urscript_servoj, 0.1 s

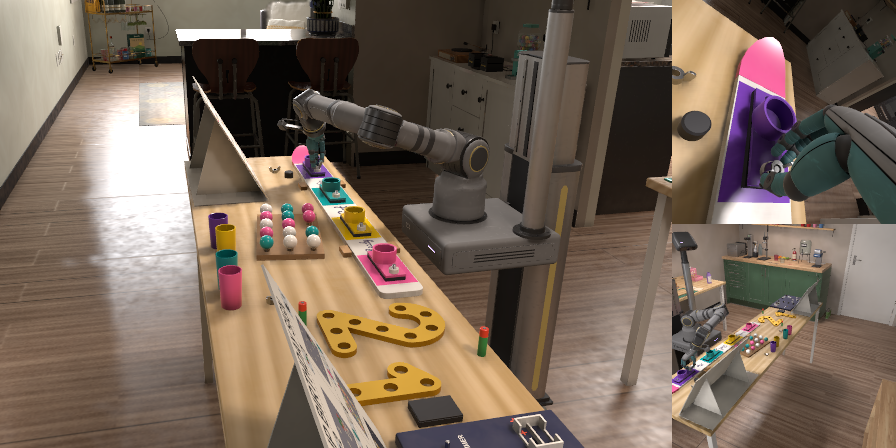R joints -21 70 -90 98 42 64 53, 357 -334 49, 1 2 -100, -54 -84 -2, 19, tips 13 23 105, 18 54 106, 3 54 105. Torso joints 429. Base. Camera 800 1471 589, -25 -90 -36, -96 26 2
servoj([-0.3591, 1.2141, -1.5743, 1.7120, 0.7303, 1.1116, 0.9177])
rq_move(196)
set_thumb([0.013, 0.023, 0.105])
set_index([0.018, 0.054, 0.106])
set_middle([0.003, 0.054, 0.105])
set_torso([0.429])
set_base([0.000, 0.000, 0.0000])

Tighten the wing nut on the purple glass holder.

servoj([-0.4150, 1.1013, -1.5994, 1.7804, 0.7250, 0.9901, 0.6919])
rq_move(246)
set_thumb([0.027, 0.031, 0.102])
set_index([0.018, 0.057, 0.106])
set_middle([0.002, 0.049, 0.102])
